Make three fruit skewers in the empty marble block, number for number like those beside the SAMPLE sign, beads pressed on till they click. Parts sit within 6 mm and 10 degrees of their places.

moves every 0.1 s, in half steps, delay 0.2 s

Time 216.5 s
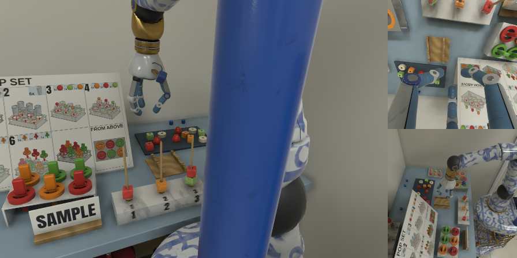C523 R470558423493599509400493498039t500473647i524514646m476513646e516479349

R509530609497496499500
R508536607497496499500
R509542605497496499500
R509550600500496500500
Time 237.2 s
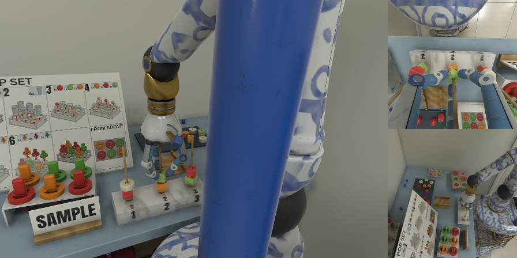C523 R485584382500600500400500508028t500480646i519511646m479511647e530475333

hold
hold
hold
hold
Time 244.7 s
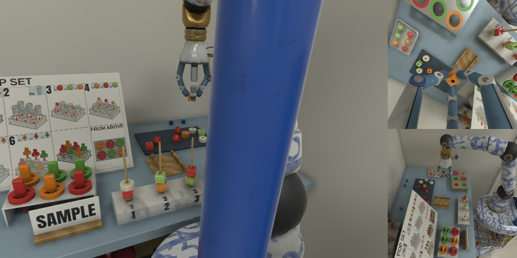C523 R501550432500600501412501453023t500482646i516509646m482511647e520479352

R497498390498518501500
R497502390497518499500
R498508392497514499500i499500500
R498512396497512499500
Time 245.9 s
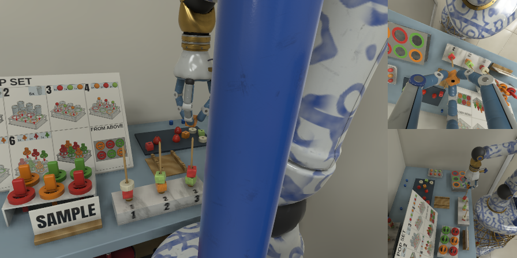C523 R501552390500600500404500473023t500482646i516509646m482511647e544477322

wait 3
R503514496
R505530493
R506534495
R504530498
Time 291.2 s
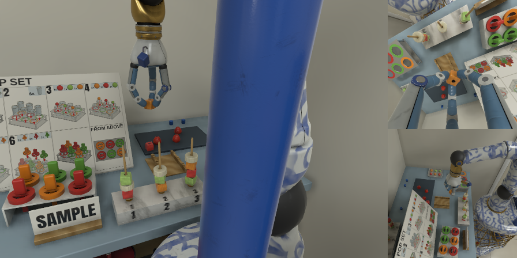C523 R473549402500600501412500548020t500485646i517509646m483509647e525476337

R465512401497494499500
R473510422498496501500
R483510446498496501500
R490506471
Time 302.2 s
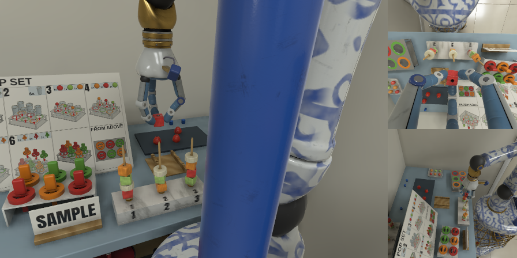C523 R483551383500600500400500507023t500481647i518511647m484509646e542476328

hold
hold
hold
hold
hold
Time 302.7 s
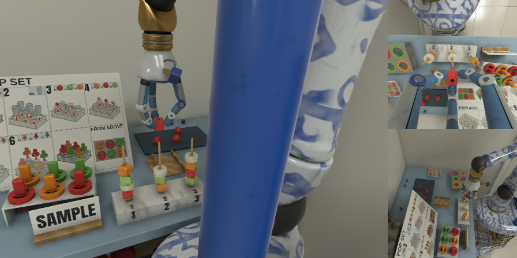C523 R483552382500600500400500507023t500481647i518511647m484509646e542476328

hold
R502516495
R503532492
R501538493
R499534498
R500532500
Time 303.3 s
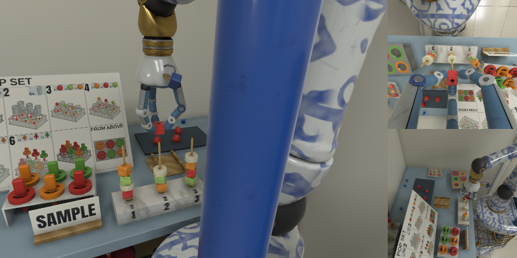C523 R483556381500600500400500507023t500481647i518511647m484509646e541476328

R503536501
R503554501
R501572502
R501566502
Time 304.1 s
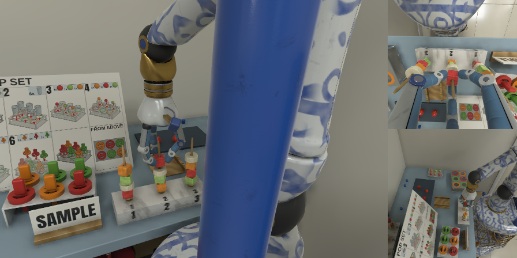C523 R483576382500600500400500508023t500481647i518511647m484509646e535476331

R500500500t500498500i501501500m498501500
Rt500498500i502501500m497502500
Rt500494500i505502500m494503500
Rt500491500i507504500m492505500
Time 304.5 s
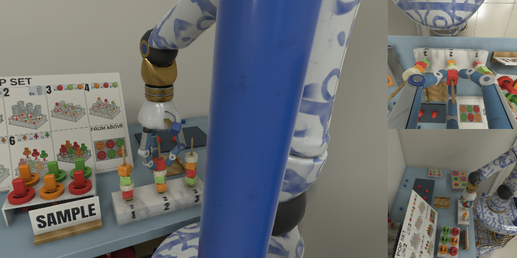C523 R483577382500600500400500508027t500479647i520512647m482510647e535476331

Ri505503500
hold
Rm498501500
hold
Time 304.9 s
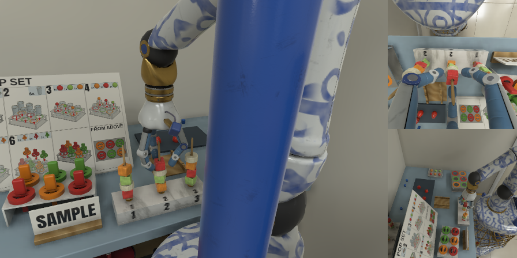C523 R483577382500600500400500508043t500470647i526515647m475515647e535476331

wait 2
R500474500
R500448500
R502426499
R501418502t500503500i498498500m502498500
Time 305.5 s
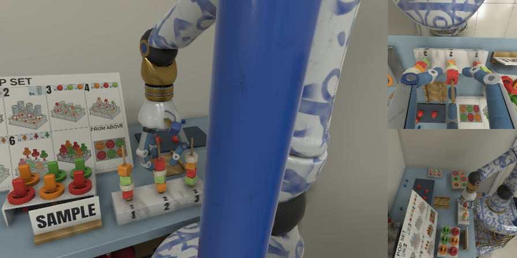C523 R483573382500600500400500508045t500470647i526515647m474515647e537476330

R502434513t500505499i494496498m505497499
R502458528t500502500i498499500m502499500
R505476560
R506484590502500499500
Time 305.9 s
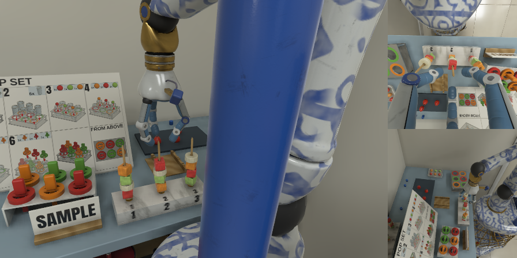C523 R484559383499600500400499507038t500473646i523513646m476513646e540476328

R506492608503502501500i501500500
R506496613
R510502615504500500500
R510506615
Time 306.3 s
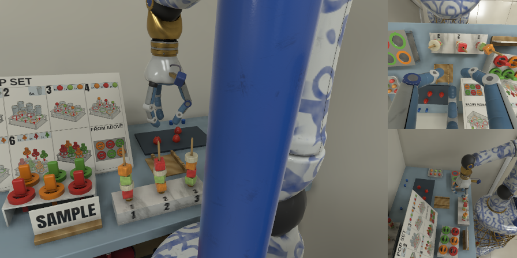C523 R485556405499600500400499508039t500473647i524514647m476514647e527476337

R510508615505500502500
R508512616505500502500
R509518614505500502500
R506522613505500502500
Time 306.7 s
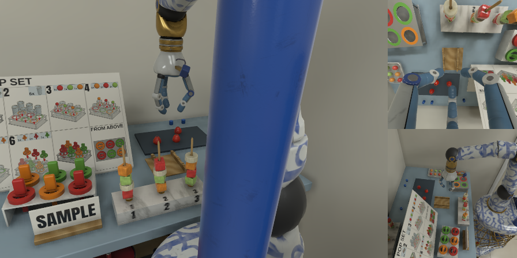C523 R486557426498600502400498508039t500473647i524514647m476514647e513480352

R508528612
R507534610505500502500
R506544608e472562587
R506552604
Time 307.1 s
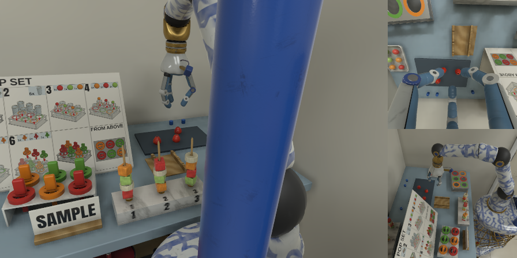C523 R487562449498600503400498508039t500472647i524514647m476514647e505490371

R505562598504500500500
R507570592
R505580582505502502500
R503586570
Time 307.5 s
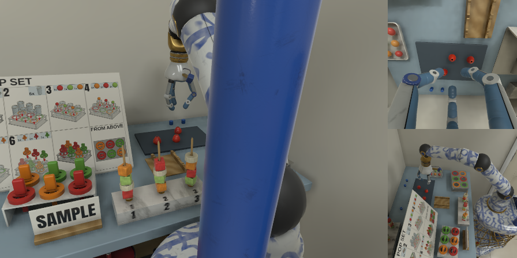C523 R488573471498600505400497507039t500472647i524514647m476514647e502506390

R501572548
R502552530
R501528515
R499514507
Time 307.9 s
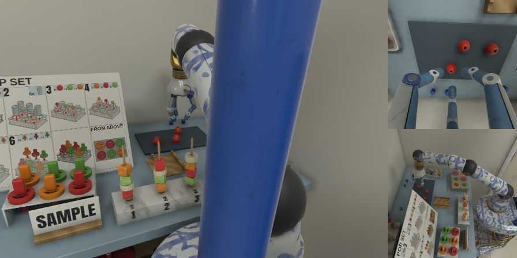C523 R489589483497600506400497508039t500472647i524514647m476514647e503520400

hold
hold
hold
hold
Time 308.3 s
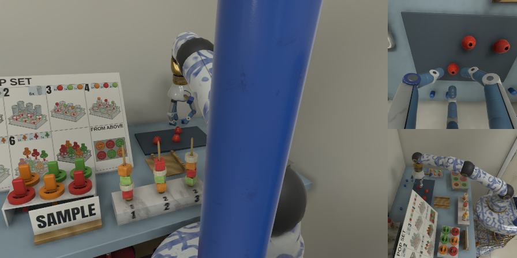C523 R489592485497600506400496508039t500472647i524514647m476514647e503521400

hold
R498514501500498500500
R496528502
R497538504500498500500
R498538501
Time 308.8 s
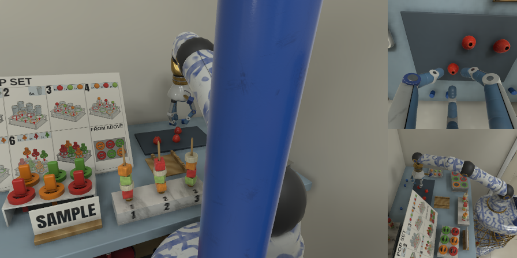C523 R489594485497600506400496508039t500472647i524514647m476514647e503522401

R502534499
R502524499
R500510500
hold
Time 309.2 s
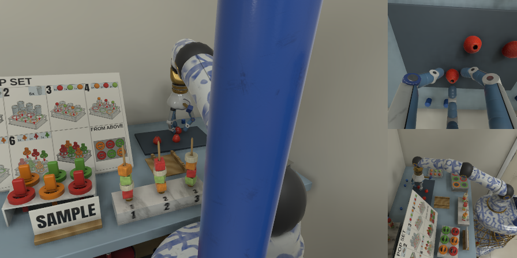C523 R489601485497600506400496507039t500472647i524514647m476514647e502524402

hold
Rt500504500i497499500m502499500
R500500500t500506500i495497500m504498500
R500502500t500506500
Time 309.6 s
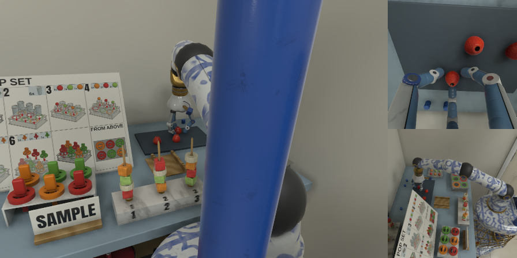C523 R488602485497600507400496507038t500473647i523513647m476514647e502524402

Rt500506500i495497500m504497500
Rt500506500i495497500m504497500
Rt500506500i495497500m504497500
Rt500502499i497498499m502499499
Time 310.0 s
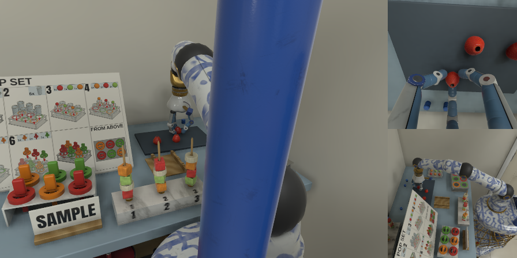C523 R488602485497600507400496507026t500481647i518510647m481511647e502524402

Rt500504498i495497497m505497498
hold
hold
hold
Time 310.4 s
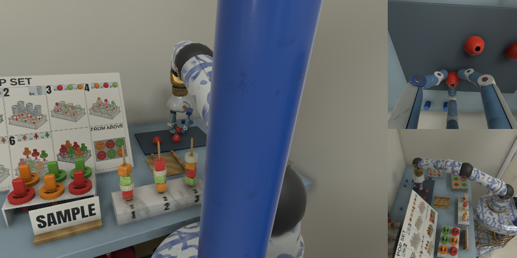C523 R488602485497600507400496507024t500481647i517510647m481511647e502524402

hold
R500474500
R500446500
R501416497
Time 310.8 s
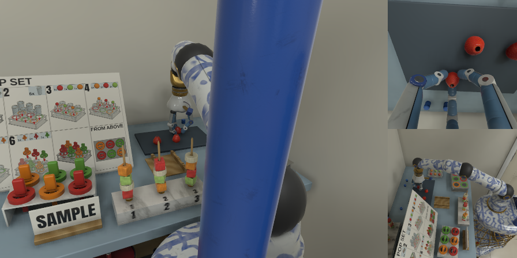C523 R488601485497600507400496507024t500481647i517510647m481510647e503524401

R501398493
R497388479
R492392466
R487402446e490440452
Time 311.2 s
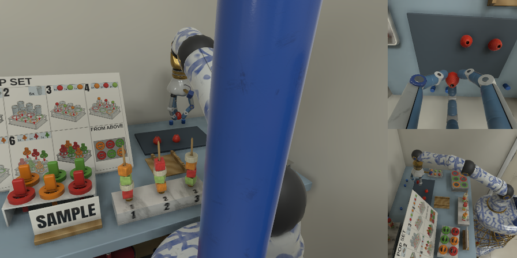C523 R488578482497600507400496507024t500481647i517510647m481510647e504517399

R484412430e485428434
R478426415
R478438404
R477452398
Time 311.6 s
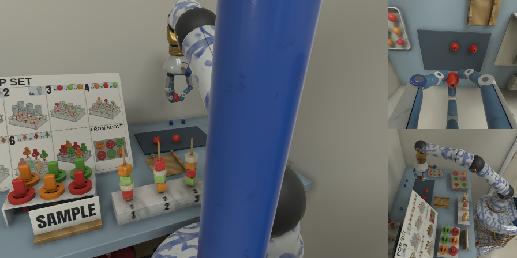C523 R485562470496600507400496507024t500481647i517510647m481510647e503502385

R475460394
R473470391
R472476389497502499500
R473482386
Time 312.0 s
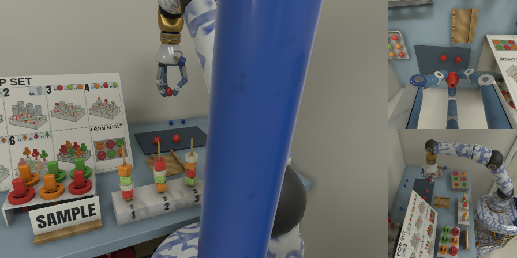C523 R480553448497600508400496507024t500481647i517510647m481510647e505487365

R474488388
R472492389
R471494387i497497499m505499498
R471498385
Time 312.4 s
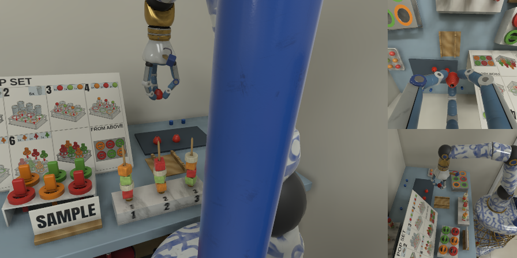C523 R475550425497600507400496508024t500481647i517510647m481510647e514479348

R471500387498500501500
R471504387
R473506386i495498498m503497498
R471508387
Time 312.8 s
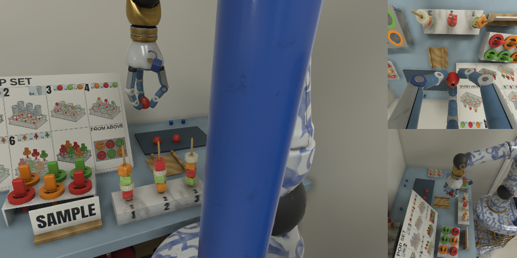C523 R470550401497600507400496508024t500482647i518510647m482511647e526476337

R472510393
R478512415
R487512442
R491508469
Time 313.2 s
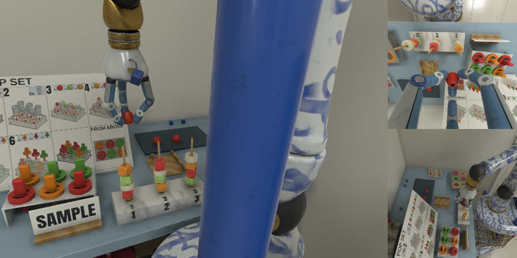C523 R465552380497600507400496508024t500482647i518510647m482511646e534476331

R495504485
hold
hold
hold
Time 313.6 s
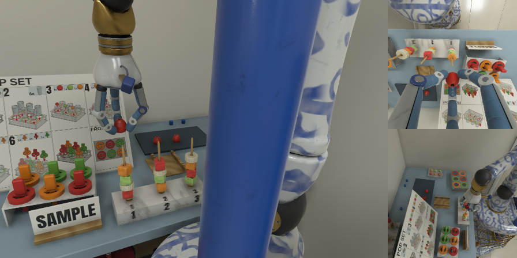C523 R464553375497600506400497508024t500482647i518510647m482511646e535476331

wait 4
R503514496
R504530494
R502536495
R501532497
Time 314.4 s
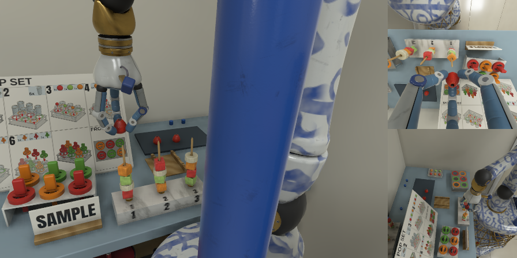C523 R464555375497600506400497508024t500482647i518510647m482511646e535476331

R502526499
R503526501
R503538501
R502548499
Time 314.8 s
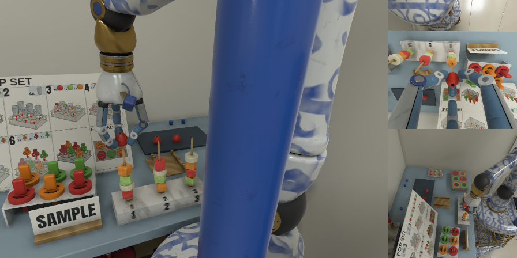C523 R464562374497600506400497508024t500482647i518510647m482511646e533476331

R502544499
R502534499t500503498i497498498m503499499
R500520500t500501500i499499500m501500500
R500508500t500499500i501500500m499500500
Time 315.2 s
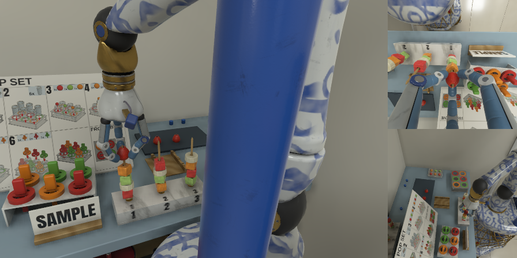C523 R465571374497600506400497508024t500482647i518510647m482511646e531475332

Rt500499500i501501500m499500500
Rt500498500i502501500m498501500
Rt500497500i502502500m498501500
Rt500493500i505503500m495503500
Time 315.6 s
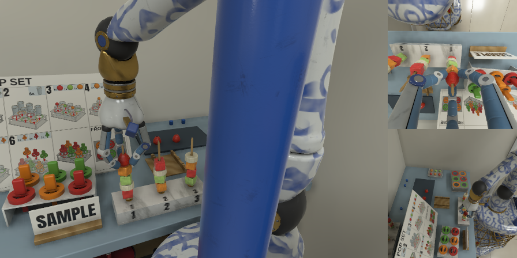C523 R465572374497600506400497508027t500480647i519511647m480511647e530476332

Rt500490500i507504500m492505500
Rm494503500
Rt500496499m498501500
hold
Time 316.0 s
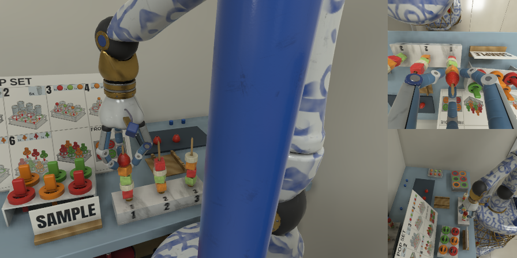C523 R465572374497600506400497508042t500471647i524514647m474515647e530476332

hold
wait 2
R500474500
R500450500
R501436502
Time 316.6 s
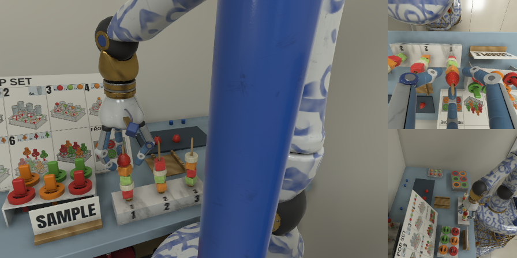C523 R465572374497600506400497508045t500469646i527515647m474515647e531476332

R503438505t500502500i497498499m502499500
R506452526i494497498m504498499
R514470551t500511497i485491494m514492495
R520484582497500499500t500501500i498499500m502499500
